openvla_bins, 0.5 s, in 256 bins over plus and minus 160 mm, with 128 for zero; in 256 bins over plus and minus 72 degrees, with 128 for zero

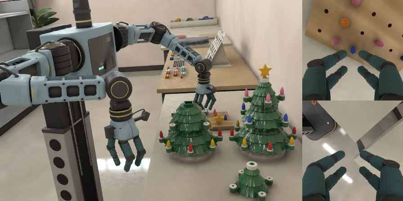R -67 170 860, 9 94 33, 65 20 -73, 27, tips 19 -22 131, 19 21 131, -19 21 130, -19 -21 130. L 277 36 1594, 9 94 34, -89 22 -39, 22, tips 18 19 131, 19 -19 131, -19 -19 131, -19 18 131. Base. Camera 1406, -9 -94 -33

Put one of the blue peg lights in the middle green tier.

128 128 128 128 128 128 63 128 128 128 128 128 128 128 128 128 128 128 128 129 134 130 128 128 128 51 128 128 128 128 128 128 128 128 128 128 128 128 128 128 128
